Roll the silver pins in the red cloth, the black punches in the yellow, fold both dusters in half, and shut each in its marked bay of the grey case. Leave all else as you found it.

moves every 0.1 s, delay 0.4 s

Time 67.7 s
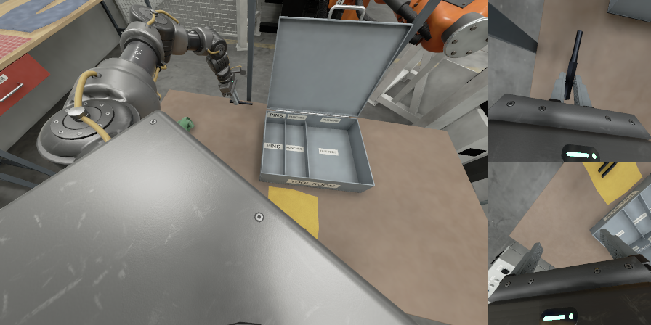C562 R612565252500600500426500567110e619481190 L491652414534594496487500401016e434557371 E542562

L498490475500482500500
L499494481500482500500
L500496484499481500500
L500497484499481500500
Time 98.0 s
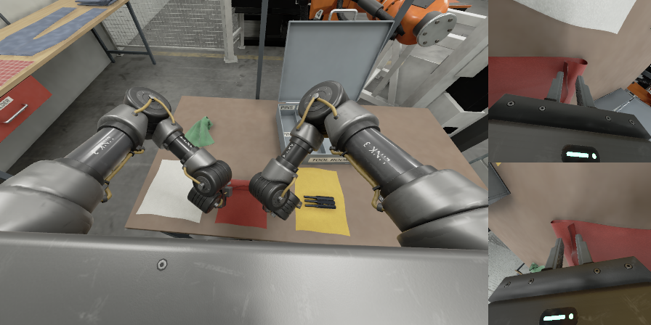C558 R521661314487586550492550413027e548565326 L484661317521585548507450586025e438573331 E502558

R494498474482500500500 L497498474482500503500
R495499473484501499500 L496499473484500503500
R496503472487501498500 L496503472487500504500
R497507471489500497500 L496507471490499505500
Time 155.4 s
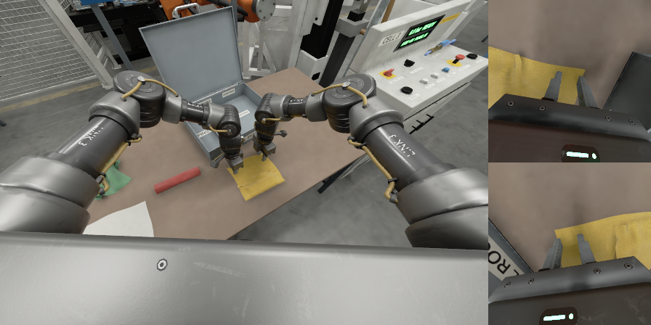C558 R522669360500600500551500414030e561565327 L489669343500600500450500586030e439566332 E502558

hold
R500504500
R500504500499501500495 L500503500500500500495
R501503499
R501503499500500500490 L501503499500500500490
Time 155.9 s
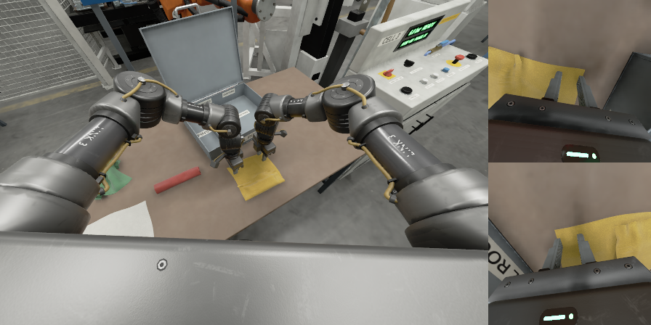C558 R522669361500600500551500414030e561565328 L489669343500600500450500586030e439566333 E502558

R501503499 L501503498
R501503498500500500497 L501503498500500500497
R502503498 L501503498
R502503498499500500496 L501503498499500500496
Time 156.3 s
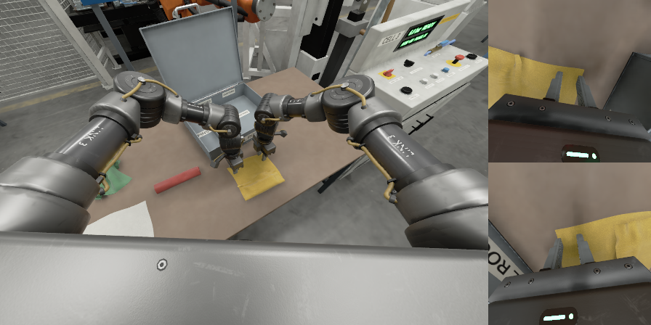C558 R522669361500600500550500413020e561565328 L489669343500600500450500586020e439566332 E502558

R502503498 L502503498
R501503498500500500497 L501503498500500500497
R501503498 L501503498
R501503497500500500497 L501503498500500500497
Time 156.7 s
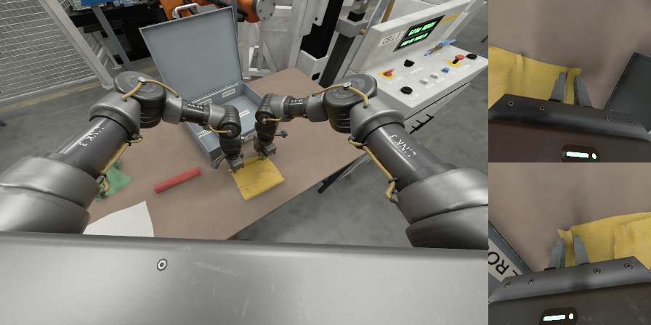C558 R523669360500600500550500413013e562565328 L489669342500600500450500586013e439566332 E502558

R502503497 L502503497
L501503497499500500495
R502503498 L501503497
L501502498
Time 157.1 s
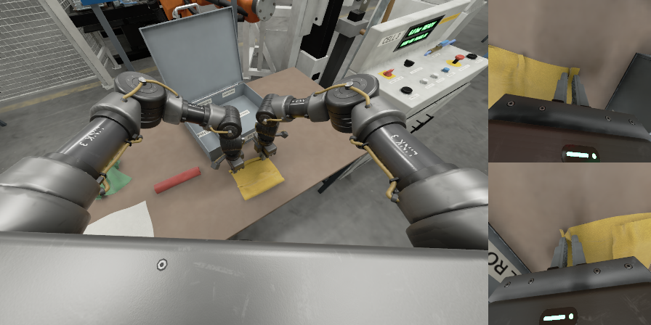C558 R523669359500600500550501413006e563565328 L490669342500600501449500586005e439566332 E502558

L501503498500500500500
hold
hold
hold
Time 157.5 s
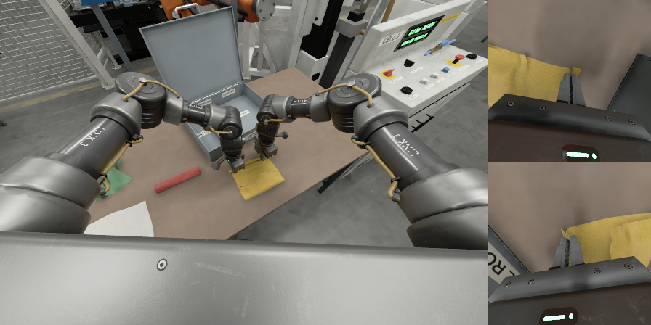C558 R523669358500600501550501414006e564565328 L490669341500600500449500586002e440566332 E502558

R502495496 L502494496500500500500
R504487492500500501500 L504486492501500500500
R506481491500500502495 L506481490502501500500
R507481489501500502500 L507481488502501500500
R506483487501500503500 L507482487503500500500
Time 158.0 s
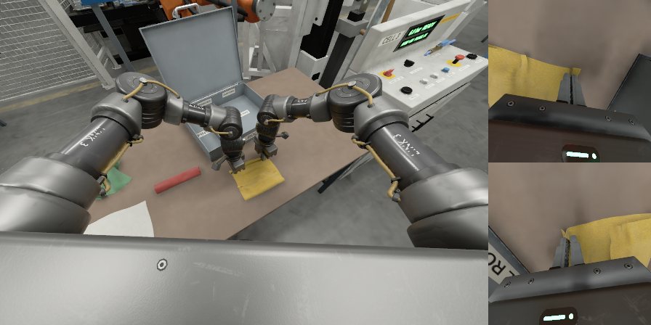C558 R523669358500600500550501414005e565564328 L490669341500600501449500586002e440566332 E502558

R507485486501500503500 L507485486503500500500
R508487485501499503500 L508487484503500500500
R508487485502499503500 L509487484503500501500
R509488484502500503500 L510488483503500501500
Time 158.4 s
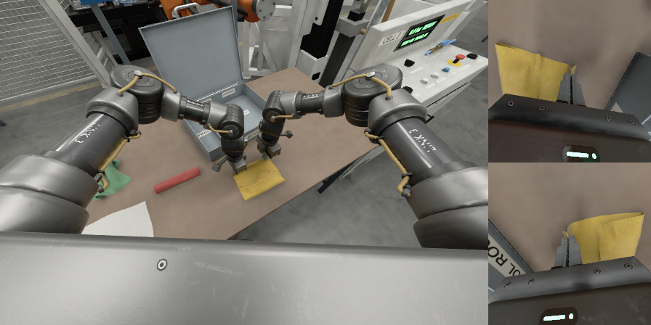C558 R526662354497600502550503414002e574559328 L492661336500600504450497586002e440561333 E502558

R509490483502500503500 L510491482504500501500
R509493483502500503500 L510494481504501500500e520493498
R509495482502500503500 L511495481503500500500
R510497482502500503500 L511498481503500500500e525493496
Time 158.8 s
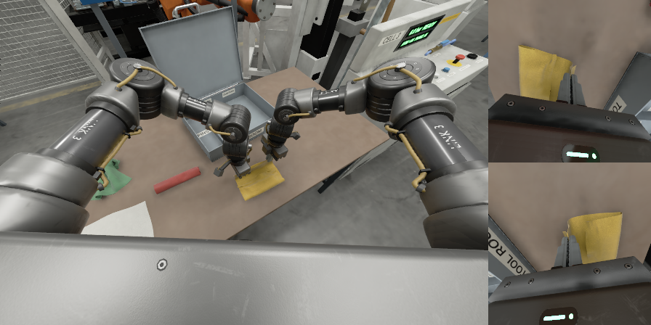C558 R529656347493600504551507414002e585555326 L496655330500600508450493586002e444558333 E502558

R510500481502500503500e518499494 L511500481503500501500e528492495
R510502481502500503500 L510502480503501501500e528495494
R510502481 L510502480503500500500
R510505481502500502500 L510505481504500501500
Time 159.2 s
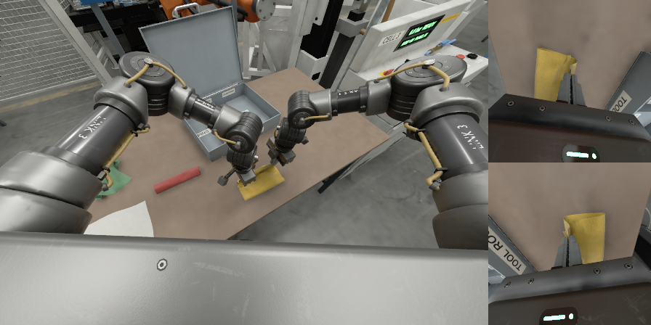C558 R533653340488599507550512414002e594554324 L501653322500599513450488586002e453555332 E502558

R509507483503500503500 L509507482504500502500
R509511484503500503500 L509510483504500502500
R508512485503500503500 L509512484504500502500
R508514487504500502500 L509514485504500502500
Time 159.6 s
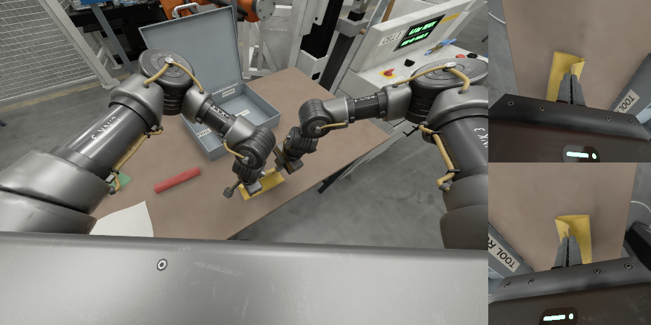C558 R537653333485598510550516415002e602555321 L505653314499598518450484585002e464555329 E502558

R507515487504500502500 L508515485503500502500
R506516488 L507516486
R506517489 L506517489
R503512494 L504511493
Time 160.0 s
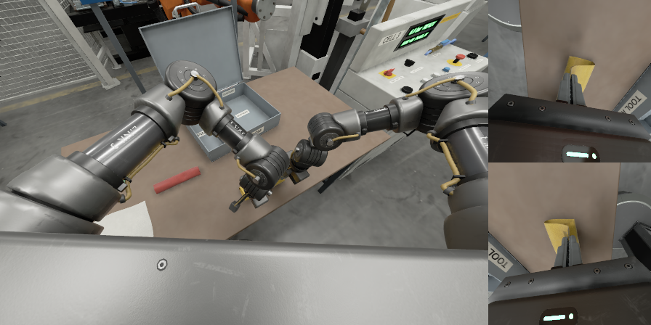C558 R541658326481597515549522416002e609561317 L508658307496597524451477584002e475560324 E502558

hold
R500500500
hold
hold
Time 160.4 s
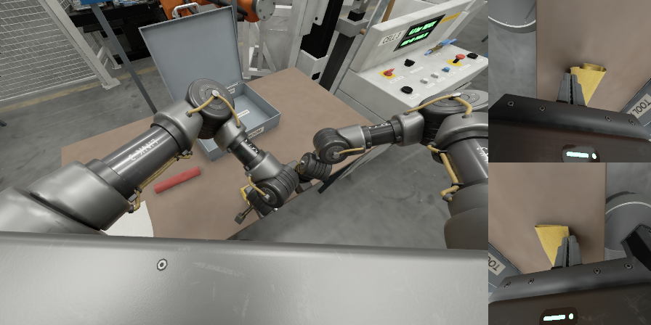C558 R543664321480596517549525416002e612567315 L511664301495596526451475584002e481566321 E502558

R500501499498500498500 L500502499497500499500
R500503499495500495500 L501503497494500498500
R499503499494500493500 L501504496492500498500
R499503499495500494500 L500504496493500498500
